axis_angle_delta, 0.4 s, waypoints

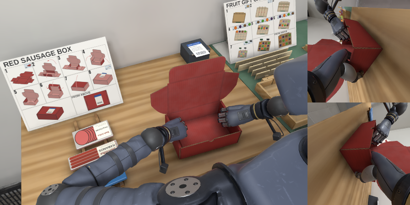R 446 -144 22, 61 0 -79, 4 100 3, 6, tips 13 37 124, 21 58 124, 4 58 125, -13 59 121, -28 58 110. L 461 86 33, 61 -7 -79, 8 100 -3, 21, tips 15 -31 123, 21 -68 125, 4 -67 124, -12 -67 122, -28 -69 109. Base. Camera -54 317 832, 65 -20 -74, -34 -94 -4

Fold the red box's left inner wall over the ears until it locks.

right position: 0.1 0.0 -0.2; rotation: 0.13 -0.97 0.20 0.5; gripper: 0.0; thumb: -0.1 0.9 -0.3; index: 0.0 -0.3 -0.1; middle: 0.0 -0.4 -0.2; ring: 0.0 0.0 0.0; little: -0.1 0.0 0.0
left position: 0.0 0.3 0.0; rotation: 0.67 0.57 -0.47 0.1; gripper: 0.5; thumb: 0.2 -1.2 -0.3; index: -0.1 1.1 -0.2; middle: 0.0 0.4 -0.1; ring: 0.0 0.3 0.0; little: 0.0 0.4 0.0
base: 0.0 0.0 0.0
